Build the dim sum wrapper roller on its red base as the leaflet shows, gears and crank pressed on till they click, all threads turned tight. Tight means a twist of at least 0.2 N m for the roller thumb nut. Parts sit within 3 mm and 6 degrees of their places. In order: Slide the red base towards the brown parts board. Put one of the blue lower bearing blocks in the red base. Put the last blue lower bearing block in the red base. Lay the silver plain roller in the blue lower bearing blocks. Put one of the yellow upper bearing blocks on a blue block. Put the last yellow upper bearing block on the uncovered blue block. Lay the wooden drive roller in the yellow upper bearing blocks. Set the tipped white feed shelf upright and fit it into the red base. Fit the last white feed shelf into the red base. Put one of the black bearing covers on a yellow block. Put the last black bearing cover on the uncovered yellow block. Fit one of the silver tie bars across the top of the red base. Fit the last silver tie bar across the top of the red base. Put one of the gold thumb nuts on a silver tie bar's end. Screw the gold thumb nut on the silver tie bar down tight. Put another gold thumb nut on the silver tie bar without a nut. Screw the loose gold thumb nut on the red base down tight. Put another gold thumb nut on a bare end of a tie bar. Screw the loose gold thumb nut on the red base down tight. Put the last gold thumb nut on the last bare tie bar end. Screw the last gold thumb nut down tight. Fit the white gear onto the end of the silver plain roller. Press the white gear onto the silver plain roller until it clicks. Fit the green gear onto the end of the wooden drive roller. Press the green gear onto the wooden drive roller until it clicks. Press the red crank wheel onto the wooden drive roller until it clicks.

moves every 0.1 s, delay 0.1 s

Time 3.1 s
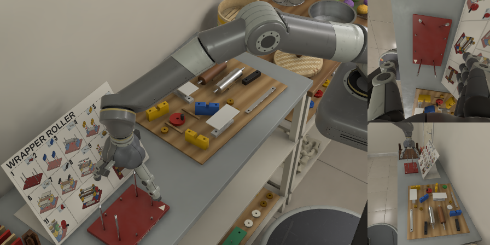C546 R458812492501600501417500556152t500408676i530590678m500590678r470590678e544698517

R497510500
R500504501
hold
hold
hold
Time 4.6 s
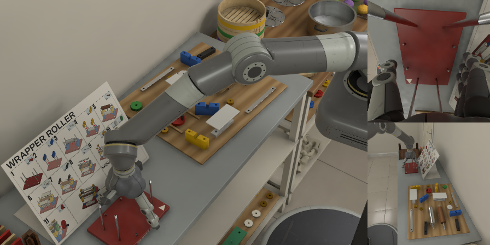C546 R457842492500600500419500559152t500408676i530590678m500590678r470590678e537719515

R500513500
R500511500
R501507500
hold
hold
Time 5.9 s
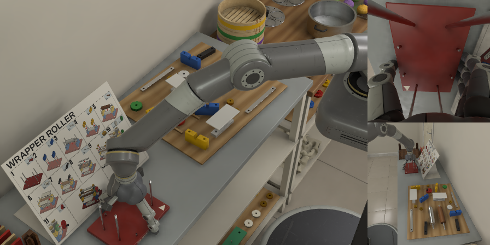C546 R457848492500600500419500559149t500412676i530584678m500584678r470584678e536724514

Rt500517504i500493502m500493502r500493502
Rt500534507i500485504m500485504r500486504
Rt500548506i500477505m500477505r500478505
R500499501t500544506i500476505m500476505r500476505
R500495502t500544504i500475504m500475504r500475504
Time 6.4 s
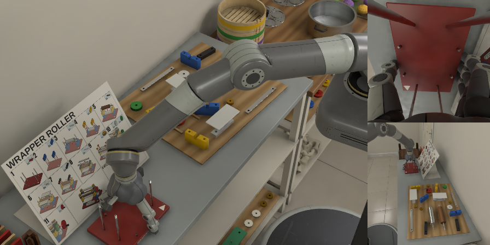C546 R457848492500600500419500559144t500415677i530582678m500582678r470582678e536723514

R505494505
R512494509t500545504
R519494516
R526494522
R530494525
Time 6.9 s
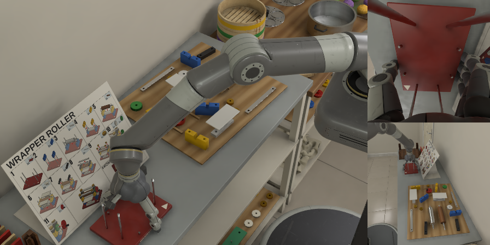C546 R461847494500600500419500559143t500415677i530582678m500582678r470582678e537718516

R530494526
R530495526
R529495525
R528495524
R523495521501501500500
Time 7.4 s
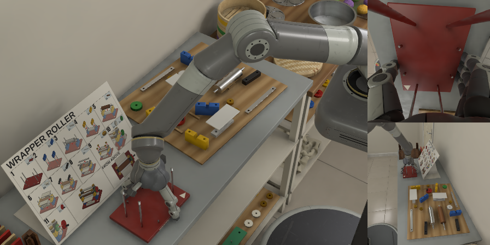C546 R476847505500600499419500559143t500416677i530582678m500582678r470582678e540703522

R516497516
R510500510
R507502507
hold
R505502506
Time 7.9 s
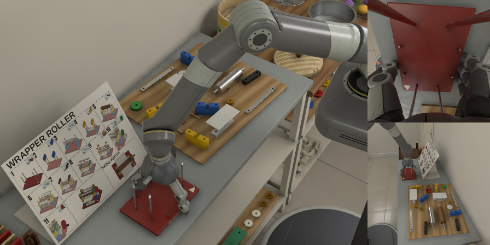C546 R480848509500600499420500560143t500415677i530582678m500582678r470582678e541701523

hold
hold
hold
hold
hold
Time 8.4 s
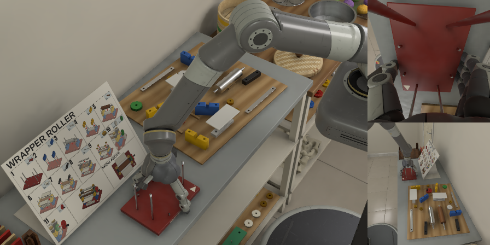C546 R481848510500600500420500559144t500415677i530582678m500582678r470582678e541701523

R502502503
Rt500522505i500488503m500488503r500488503
Rt500501500i500500501m500500501r500500501
Rt500499500i500502500m500502500r500502500
Rt500498500i500503500m500503500r500503500
Rt500497500i500503500m500503500r500503500
Rt500494500i500505500m500505500r500505500
Rt500494500i500506500m500506500r500506500
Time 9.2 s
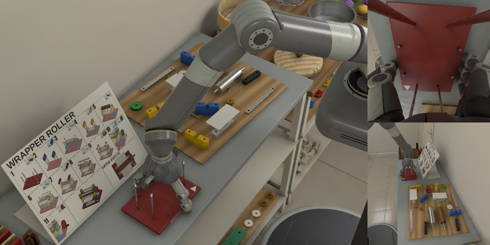C546 R481848510500600500420500559151t500412676i530586678m500586678r470586678e541701523

Rt500495499i500505500m500506500r500506500
Rt500497499i500503500
Rt500499499
hold
Rm500499500r500499500
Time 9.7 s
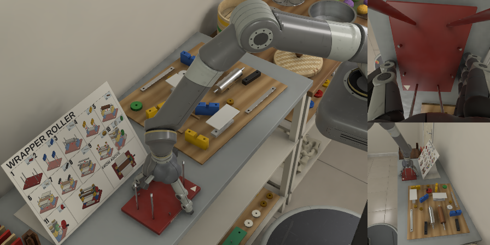C546 R482848510500600500420500559152t500406675i530592678m500593678r470593678e541701523

R499497501t500501500m500498500
R499489501i500499500r500498500
R500478501t500501501
R500467501t500501501i500498500m500499500r500499500
R500460500
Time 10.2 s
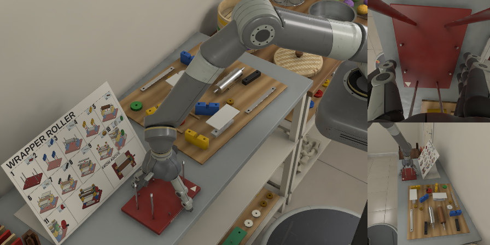C546 R481841511500600500420500559152t500406675i530591678m500591678r470591678e544694523

R500455500
R500455500
R500460500
R500468500
R500477500
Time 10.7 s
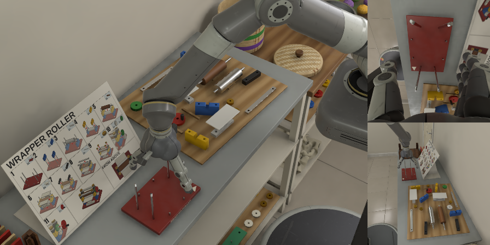C546 R481820511499600500420499560152t500407676i530590678m500590678r470591678e551682525

R500486500
R500494500
R500499500
hold
hold
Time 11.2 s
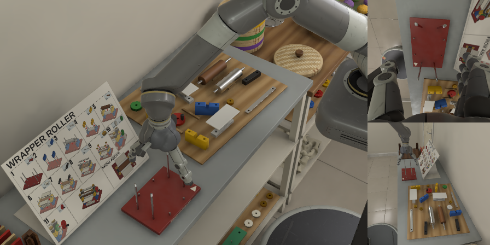C546 R481813511500600500420500560152t500407676i530590678m500590678r470591678e554678525

R503494504500501500500t500509500i500491500m500492500r500491500
R507488510500503500500t500512500i500488500m500488500r500488500
R515491521500507500500i500488500m500489500r500488500
R522499531500510500500t500509499i500489500m500490500r500489500
R526505538500512500500t500508499i500489500m500489500r500489500
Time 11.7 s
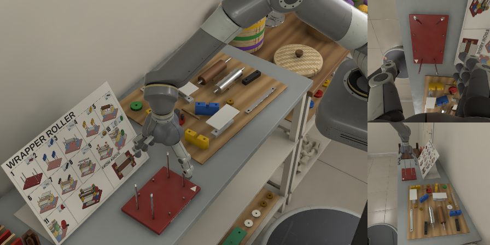C546 R485810515500600500423500564138t500418677i530579678m500579679r470579678e557674527

R528508541500514500500t500507500i500489500m500489500r500489500
R529508542500514499500t500507500i500489500m500489500r500489500
R528507543500514499500t500507500i500489500m500489500r500489500
R526508544500514500500t500508500i500489500m500489500r500489500
R524508545500514500500t500508500i500489500m500489500r500489500
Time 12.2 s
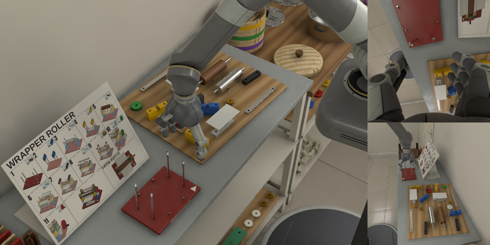C546 R501814540500600500444500583110t500429677i530561678m500562678r470562678e563667538

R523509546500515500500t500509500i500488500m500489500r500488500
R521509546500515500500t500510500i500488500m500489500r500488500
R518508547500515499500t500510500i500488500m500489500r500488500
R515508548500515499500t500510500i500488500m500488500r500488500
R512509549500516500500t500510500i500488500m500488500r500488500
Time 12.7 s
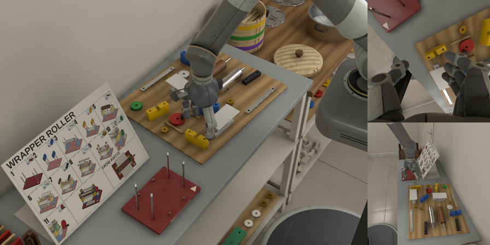C546 R512818563500600500467500594085t500439677i530546678m500548678r470546678e563666547

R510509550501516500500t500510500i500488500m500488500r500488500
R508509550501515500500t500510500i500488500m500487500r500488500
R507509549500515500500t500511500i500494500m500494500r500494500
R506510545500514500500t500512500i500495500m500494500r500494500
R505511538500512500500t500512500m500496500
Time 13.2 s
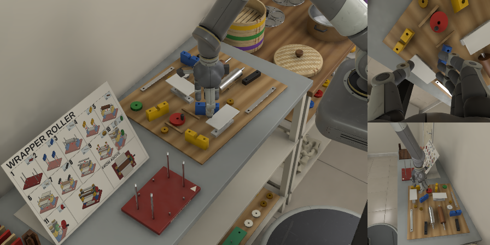C546 R517824590500600500496500600055t500453677i530530678m500531679r470530678e561671561

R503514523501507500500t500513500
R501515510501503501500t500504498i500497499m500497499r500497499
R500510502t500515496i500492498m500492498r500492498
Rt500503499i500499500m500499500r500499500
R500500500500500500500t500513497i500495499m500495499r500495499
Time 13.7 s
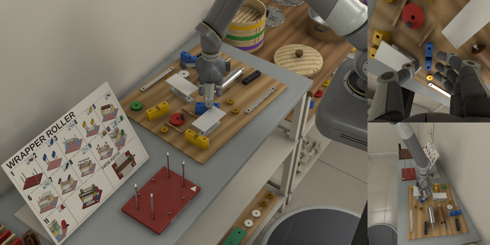C546 R518830601500600500508500600032t500469675i530524677m500524677r470523677e558677569

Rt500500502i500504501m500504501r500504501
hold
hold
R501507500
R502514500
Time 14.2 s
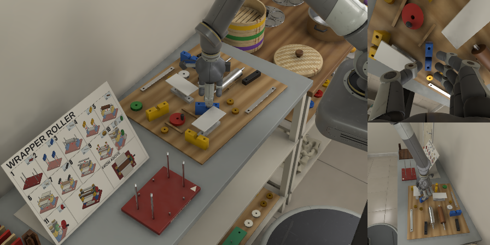C546 R518830601500600500508500600031t500472676i530526678m500526678r470526678e558677569

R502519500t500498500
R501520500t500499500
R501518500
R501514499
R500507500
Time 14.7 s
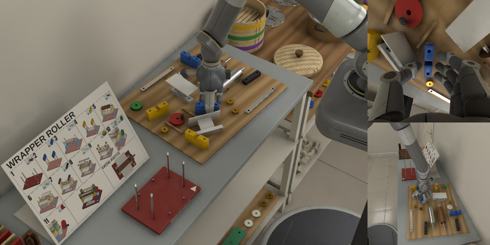C546 R519840601500600500508500600033t500471676i530527678m500527678r470526678e554683572

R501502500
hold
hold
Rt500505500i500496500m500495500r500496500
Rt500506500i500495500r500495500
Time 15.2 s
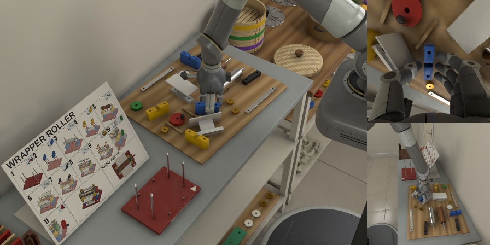C546 R519842601500600500508500600033t500471676i530527678m500527678r470526678e553684573

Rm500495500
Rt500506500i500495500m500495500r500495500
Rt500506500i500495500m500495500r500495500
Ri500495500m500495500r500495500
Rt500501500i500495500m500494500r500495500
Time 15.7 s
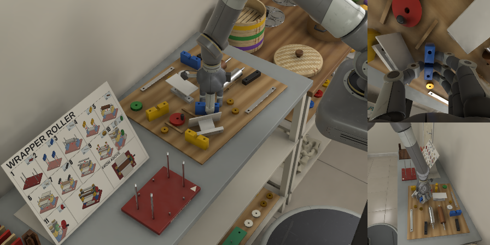C546 R519841601500600500508500600018t500478676i530520678m500520678r470520678e553684573

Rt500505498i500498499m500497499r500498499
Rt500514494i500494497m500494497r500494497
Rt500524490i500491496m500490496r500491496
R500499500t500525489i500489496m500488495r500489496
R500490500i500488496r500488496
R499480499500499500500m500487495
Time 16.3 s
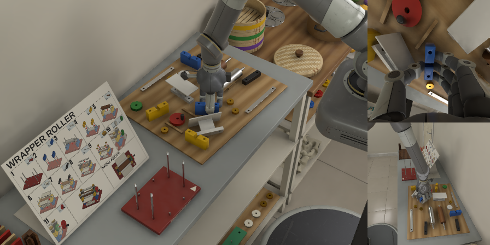C546 R519841601500600500508500600014t500481676i530518678m500518678r470518678e553684573

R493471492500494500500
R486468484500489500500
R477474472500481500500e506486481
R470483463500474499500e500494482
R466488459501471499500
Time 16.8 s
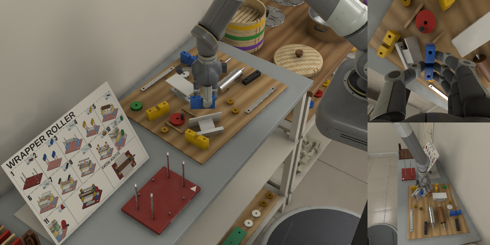C546 R513828594499600500491500600014t500481676i530518678m500518678r470518678e558675565

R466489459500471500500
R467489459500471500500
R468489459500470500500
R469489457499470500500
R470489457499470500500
